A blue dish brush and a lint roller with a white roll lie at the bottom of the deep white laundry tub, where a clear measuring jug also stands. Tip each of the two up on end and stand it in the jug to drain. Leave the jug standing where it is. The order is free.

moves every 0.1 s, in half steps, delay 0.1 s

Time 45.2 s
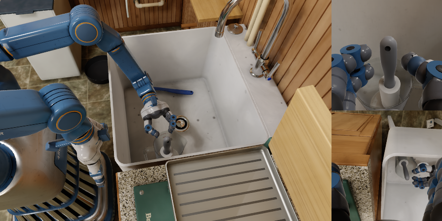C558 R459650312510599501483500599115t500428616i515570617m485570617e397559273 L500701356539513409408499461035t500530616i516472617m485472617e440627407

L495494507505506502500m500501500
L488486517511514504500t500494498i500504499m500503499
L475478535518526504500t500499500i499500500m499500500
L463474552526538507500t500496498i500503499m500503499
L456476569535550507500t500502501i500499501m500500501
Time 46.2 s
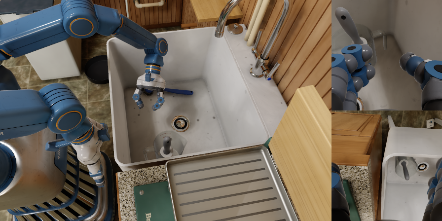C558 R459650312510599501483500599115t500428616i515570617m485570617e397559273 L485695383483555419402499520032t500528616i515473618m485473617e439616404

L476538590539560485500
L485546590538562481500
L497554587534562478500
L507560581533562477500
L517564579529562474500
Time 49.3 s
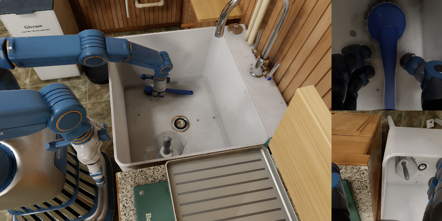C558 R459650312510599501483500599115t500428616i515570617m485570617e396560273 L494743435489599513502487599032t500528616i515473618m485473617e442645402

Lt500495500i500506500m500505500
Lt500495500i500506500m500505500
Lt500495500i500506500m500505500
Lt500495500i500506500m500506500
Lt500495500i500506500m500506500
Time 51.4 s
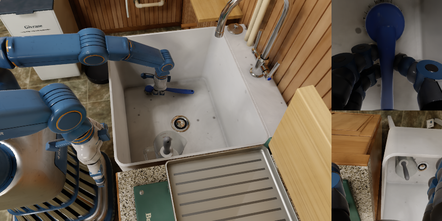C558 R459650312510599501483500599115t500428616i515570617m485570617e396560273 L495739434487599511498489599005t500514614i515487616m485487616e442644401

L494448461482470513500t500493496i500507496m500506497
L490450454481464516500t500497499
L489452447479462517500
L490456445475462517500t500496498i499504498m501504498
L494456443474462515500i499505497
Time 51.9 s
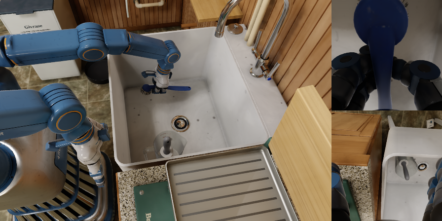C558 R459650312510599501483500599115t500428616i515570617m485570617e396560273 L493726422474596488469503595000t500506609i516495612m484494612e442640403

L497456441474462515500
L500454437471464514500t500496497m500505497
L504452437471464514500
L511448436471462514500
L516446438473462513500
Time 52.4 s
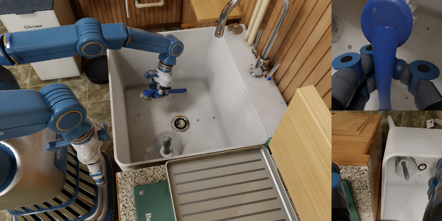C558 R459650312510599501483500599115t500428616i515570617m485570617e396560273 L494713405471585455437518575000t500505609i516495612m484495612e442638406

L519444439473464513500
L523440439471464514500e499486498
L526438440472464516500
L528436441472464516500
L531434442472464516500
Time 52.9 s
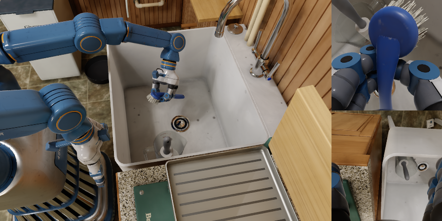C558 R459650312510599501483500599115t500428616i515570617m485570617e396560273 L500697388481566428413523543000t500505609i516495612m484495612e441634406

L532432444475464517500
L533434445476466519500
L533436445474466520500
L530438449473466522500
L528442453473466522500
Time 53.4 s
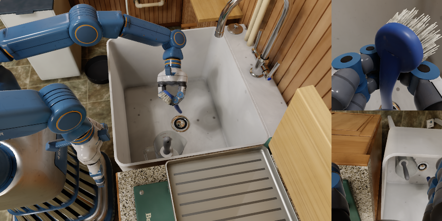C558 R459650312510599501483500599115t500428616i515570617m485570617e396560273 L509680373499545411401512507000t500505609i516495612m484495612e441625405

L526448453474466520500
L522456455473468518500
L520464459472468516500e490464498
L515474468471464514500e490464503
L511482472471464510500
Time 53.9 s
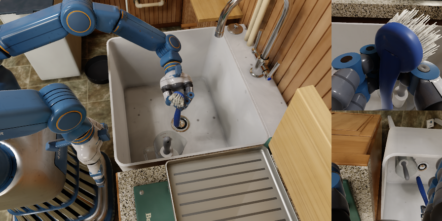C558 R459650312510599501483500599115t500428616i515570617m485570617e396560273 L516668361522522405403491476000t500505609i516495612m484495612e439615405

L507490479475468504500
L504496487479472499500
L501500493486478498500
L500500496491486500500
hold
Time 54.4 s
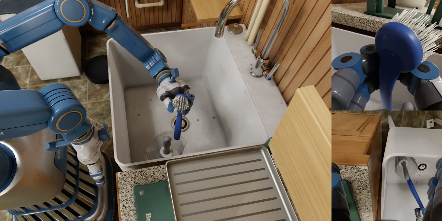C558 R459650312510600501483500599115t500428616i515570617m485570617e397560273 L517666357546505411413482454000t500505609i516495612m484495612e436611409

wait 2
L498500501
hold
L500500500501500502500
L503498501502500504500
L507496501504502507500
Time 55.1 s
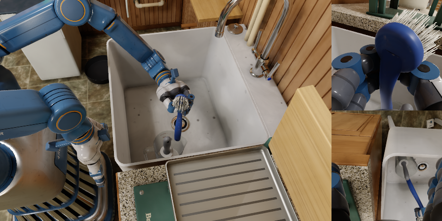C558 R459650312510599501483500599115t500428616i515570617m485570617e396560273 L517667357547505412414481453000t500505609i516495612m484495612e436610409

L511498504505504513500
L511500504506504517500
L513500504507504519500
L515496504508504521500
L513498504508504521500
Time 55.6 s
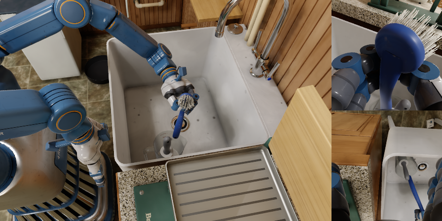C558 R459650312510599501483500599115t500428616i515570617m485570617e397560273 L520666358542516411416471455000t500505609i516495612m484495612e436610406

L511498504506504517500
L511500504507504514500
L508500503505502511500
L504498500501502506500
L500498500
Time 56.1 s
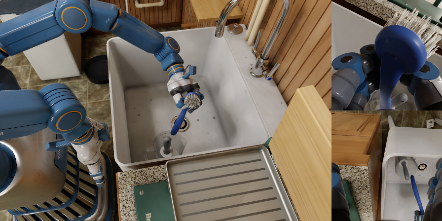C558 R459650312510599501483500599115t500428616i515570617m485570617e397560273 L523666359536526411419462456000t500505609i516495612m484495612e438611403

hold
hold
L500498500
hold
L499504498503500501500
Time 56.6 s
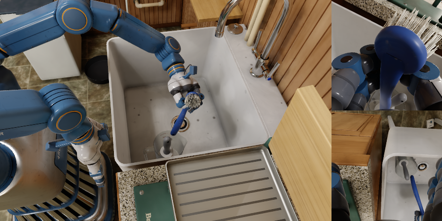C558 R459650312510599501483500599115t500428616i515570617m485570617e397560273 L524666359536526410419462456000t500505609i516495612m484495612e438611402

L496512497504502503500
L496526496504504504500
L496540496505506506500
L495552494505504506500
L493560495504502504500
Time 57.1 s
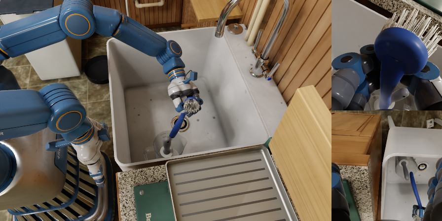C558 R459650312510599501483500599115t500428616i515570617m485570617e397560273 L523673358532531410419460457000t500505609i516495612m484495612e439615401

L493566495503502501500
L496570496
L496570496
L496568496
L496562496e505548488
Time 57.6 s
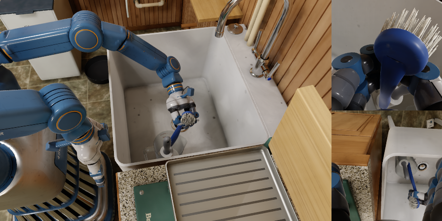C558 R459650312510599501483500599115t500428616i515570617m485570617e396560273 L521692356531533411419460458000t500505609i516495612m484495612e442627401

L496554497
L496544497
L496536497
L496526497
L497520499
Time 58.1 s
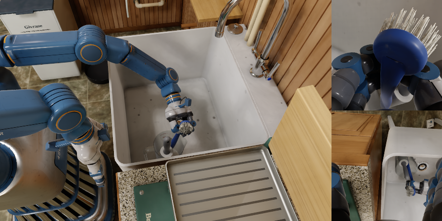C558 R459649312510599501483500599115t500428616i515570617m485570617e396560273 L520705355531533411419460458000t500505609i516495612m484495612e443639399

L500512500
L500510500
Lt500497498i500504498m501503498
Lt500501501i500501501m501499501
L498498501t500503503i499498502m501497502
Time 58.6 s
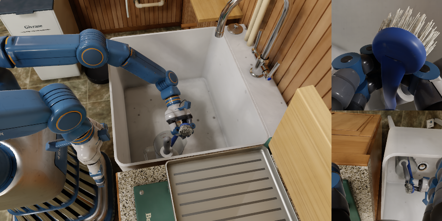C558 R459650312510599501483500599115t500428616i515570617m485570617e396560273 L520708355531533411419460458000t500506610i516495613m484495612e443642399

Li499499501
Li499500501m501499501
Lt500499500i499503501m501501500
Lt500497498i499505500m500503499
Lt500499499i500502500m500500499
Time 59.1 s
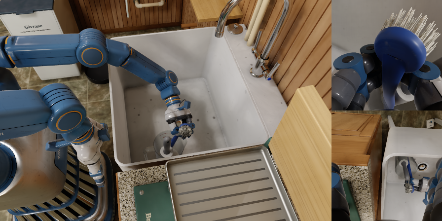C558 R459650312510599501483500599115t500428616i515570617m485570617e396560273 L520708355531533411419460457000t500508612i516494615m485493614e443642399

Lt500511502i500488503m500490502
Lt500522504i500475503m500476504
Lt500524504i499472502m500474504
Lt500518502
Lt500513500i500486499m500488500
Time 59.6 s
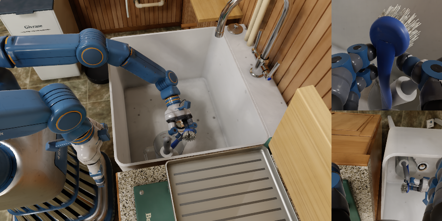C558 R459650312510599501483500599115t500428616i515570617m485570617e396560273 L520708355531533411419460457029t500526616i515476618m484474617e443642399

Lt500507500
hold
Li500498500
hold
L499498503t500501500
L496498506
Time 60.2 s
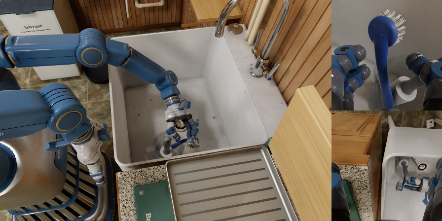C558 R459650312510599501483500599115t500428616i515570617m485570617e396560273 L520708355531533411419460457047t500535616i515466617m484466617e443642399

L494498514t500503500i500497500m500497500
L492496524t500503500
L488494533t500505500i500495500m500494500
L485488541i500496500
L483480547t500505500i500495500m500495500
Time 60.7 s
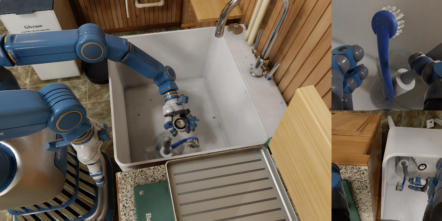C558 R459650312510599501483500599115t500428616i515570617m485570617e396560273 L518707362531533411419460457054t500539616i515462617m484462617e442640402

L481470552t500505500i500495500m500495500
L481454552t500505500i500495500m500495500
L483436551t500505500i500495500m500495500
L487420545t500504500i500495500m500496500
L487406536t500505500i500495500m500495500e483422511
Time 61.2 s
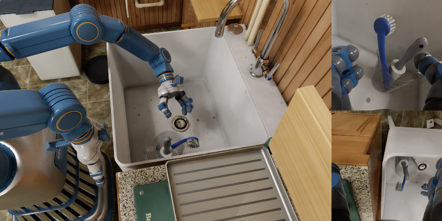C558 R459650312510600501483500599115t500428616i515570617m485570617e396560273 L514694376531533411419460457067t500546616i515456617m484456617e439628410

L488404526t500504500i500495500m500495500
L492412520t500506500i500494500m500494500
L495432516t500504500
L496454511t500506500i500494500m500494500
L498474505
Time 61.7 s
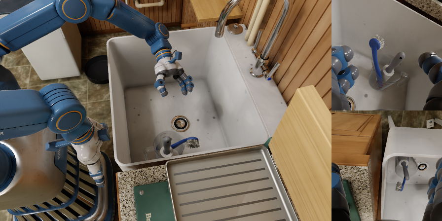C558 R459650312510600501483500599115t500428616i515570617m485570617e397559273 L511672382531533411419460457080t500552616i515449617m484450617e434610413

L499490503
hold
hold
hold
hold
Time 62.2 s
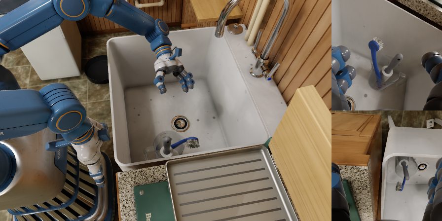C558 R459650312510599501483500599115t500428616i515570617m485570617e397559273 L511670382531533411419460457087t500556616i515446618m484446617e433608413

hold
hold
hold
hold
hold
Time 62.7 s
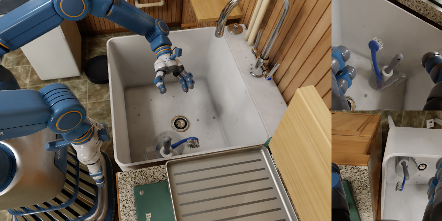C558 R459650312510599501483500599115t500428616i515570617m485570617e397559273 L511670382531533411419460457087t500556616i515446618m484446617e433608413

done
